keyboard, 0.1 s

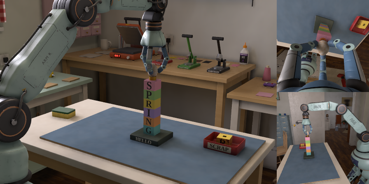R 56 298 1392, 0 100 0, 66 0 -75, 31, tips 0 -24 146, 21 12 145, -20 12 146. Base. Camera 586, 0 27 96, 100 -1 0

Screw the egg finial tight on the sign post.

> e3 x15
